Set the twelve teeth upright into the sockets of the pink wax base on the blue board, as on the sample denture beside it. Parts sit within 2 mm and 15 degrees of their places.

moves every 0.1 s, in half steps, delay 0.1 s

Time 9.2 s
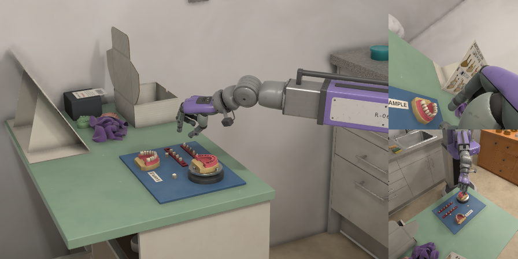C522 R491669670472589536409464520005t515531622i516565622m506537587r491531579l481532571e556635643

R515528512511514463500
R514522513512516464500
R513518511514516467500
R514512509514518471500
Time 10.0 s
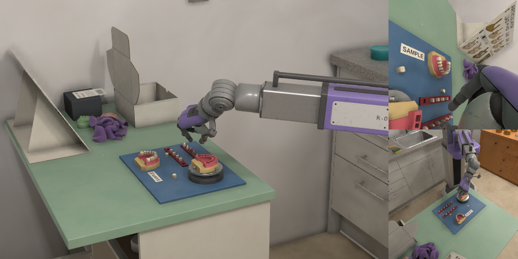C522 R498676675520583552407499538005t515531622i516565622m506537587r491531579l482532571e539634636

hold
R502498501501500498500
hold
R500498500500500500500
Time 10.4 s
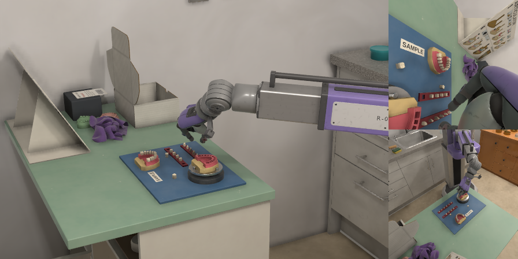C522 R498676675523582553408500539005t515531622i516565622m506537587r491531579l482532571e538634635

hold
hold
R498496499500504500500
R495494496500508500500
R488494492500512500500
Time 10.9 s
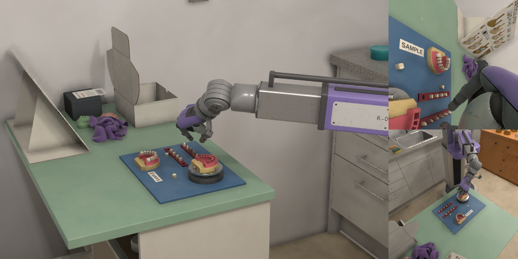C522 R497675674524582552409500541005t515531622i516565622m506537587r491531579l482532571e536633635

R481496487500518500500
R472500482500524500500
R464506475500528500500
R457514472500532500500
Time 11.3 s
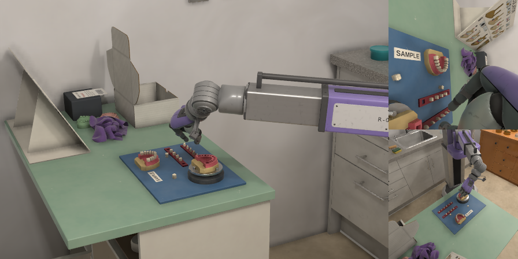C522 R492676670532582548417500555005t515531622i516565622m506537587r491531579l482532571e526634630

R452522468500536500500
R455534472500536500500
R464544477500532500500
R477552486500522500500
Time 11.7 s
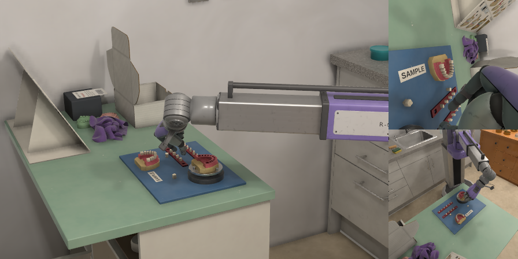C522 R484681665541582539431500572005t515531622i516565622m506537587r491531579l482532571e512637625

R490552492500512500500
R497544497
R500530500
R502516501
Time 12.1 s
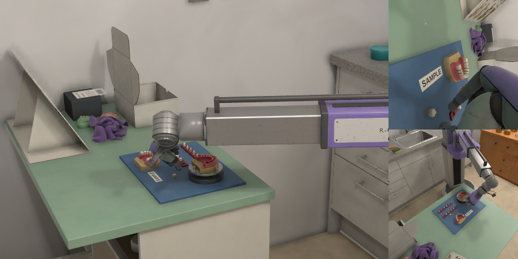C522 R482692663545582536437500578005t515531622i516565622m506537587r491531579l482532571e504648623

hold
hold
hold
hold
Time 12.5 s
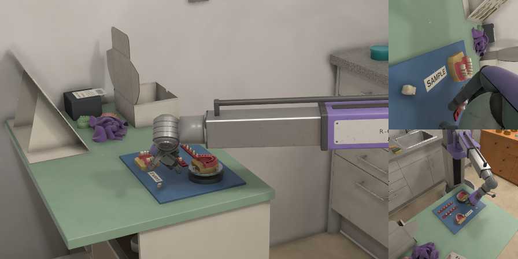C522 R482693663545582536437500577005t515531622i516565622m506537587r491531579l482532571e504648623

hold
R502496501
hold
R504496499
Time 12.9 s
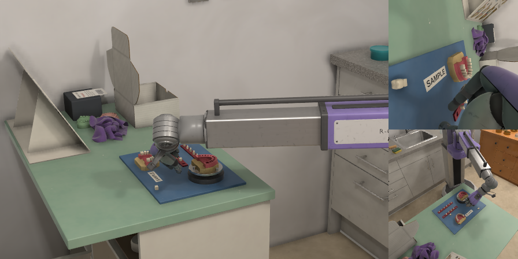C522 R482693663544582536437500577005t515531622i516565622m506537587r491531579l482532571e504648623

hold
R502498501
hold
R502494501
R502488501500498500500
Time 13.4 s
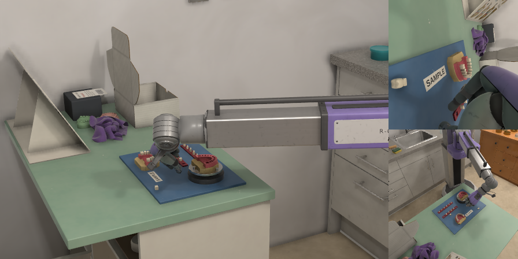C522 R482692663544582536437500577005t515531622i516565622m506537587r491531579l482532571e505648623

R501486498500494500500
R501490498500488500500
R501494496500480500500
R502496494500474500500
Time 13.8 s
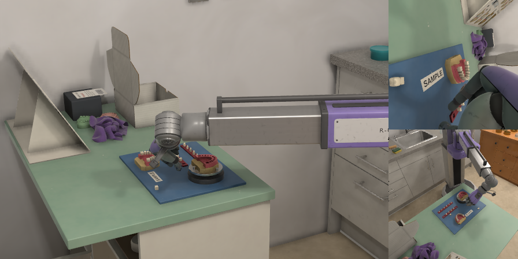C522 R481690663542582539432500573005t515531622i516565622m506537587r491531579l482532571e506646623

R502496494499470502500
R500496494499466502500
R501496492500464500500
R501496492500462500500
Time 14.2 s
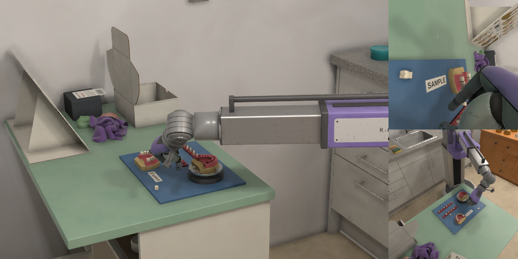C522 R481690662533582547418500557005t515531622i516565622m506537587r491531579l482532571e513646623

R499496491499460502500
R499496491499462502500
R501498492500462500500
R500498494500462500500
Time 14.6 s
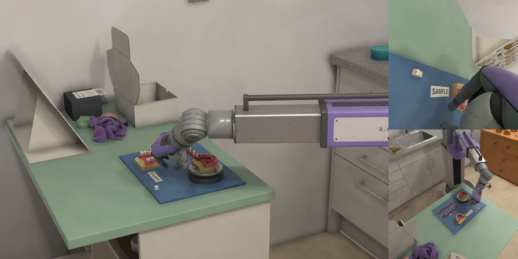C522 R480690660517582555404500529005t515531622i516565622m506537587r491531579l482532571e524646624

R498498493499462502500
R499498491499462502500
R499500491500462500500
R498500493498460499500
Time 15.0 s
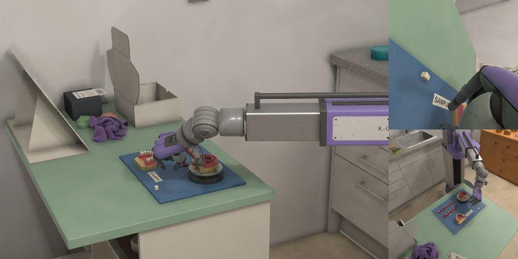C522 R478690658501582558400500501005t515531622i516565622m506537587r491531579l482532571e531646628

R498498493497460501500
R499496491499462502500
R498498493500462500500
R498500493500462500500
